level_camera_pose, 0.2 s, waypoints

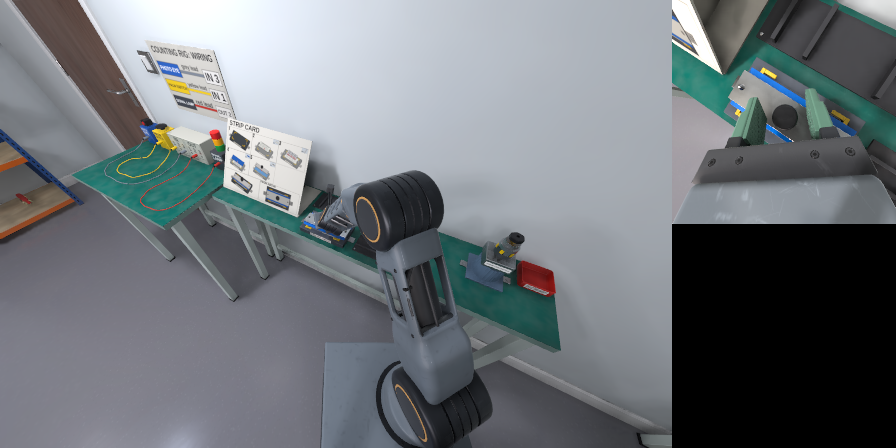R -35 601 573, -14 68 72, 98 -1 20, 50. Base. Camera 667, 0 74 67, 100 0 0
R491650393486568572598499520050 B500500500

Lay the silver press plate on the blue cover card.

R491638393477568569595499532090
